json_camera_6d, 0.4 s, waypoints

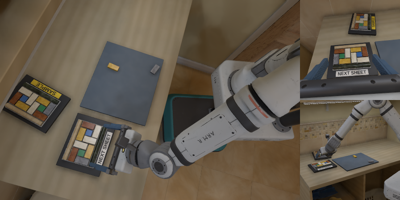R -148 138 584, -84 -3 53, 26 -90 36, 110. Camera 733, 16 -31 -94
{"arm": {"position": [-0.148, 0.138, 0.584], "rotation": [-0.470, -0.437, -0.767, 0.256, -0.899, 0.355], "gripper": 0.110}}

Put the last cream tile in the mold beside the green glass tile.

{"done": true}
